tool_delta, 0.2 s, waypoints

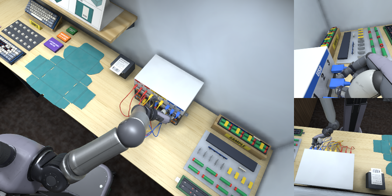R 176 940 403, 56 51 65, 67 19 -72, 0, tips 4 32 102, 13 52 105, 5 38 53, -8 36 47. Base. Camera 1130, 5 89 45, 100 -5 0

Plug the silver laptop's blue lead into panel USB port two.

R503492507503499507499t514539473i510457467m500500500 B501500501
